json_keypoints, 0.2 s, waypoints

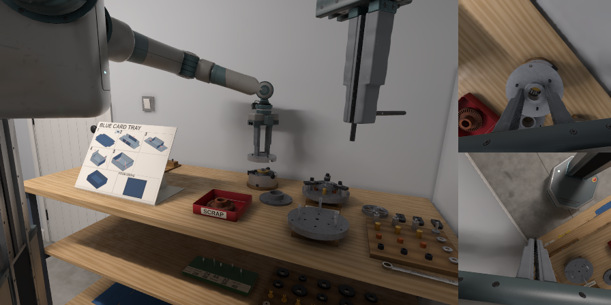R 427 -358 370, 0 0 -100, -6 100 0, 4. L 695 378 150, -1 -1 -100, 99 17 -1, 44. Base. Camera 167 -599 390, 35 91 -21, 93 -36 1
{"right": {"points": [427.7, -357.8, 489.9, 428.0, -370.3, 370.0, 426.4, -346.0, 369.9]}, "left": {"points": [696.6, 379.2, 269.9, 726.6, 383.6, 149.5, 663.8, 372.7, 150.4]}, "base": [0.0, 0.0, 0.000]}

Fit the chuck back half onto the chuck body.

{"right": {"points": [426.5, -357.6, 490.5, 426.8, -368.0, 370.6, 425.5, -348.1, 370.5]}, "left": {"points": [704.4, 378.8, 245.8, 730.3, 384.1, 125.7, 677.6, 373.8, 125.9]}, "base": [-0.1, 0.0, 0.000]}
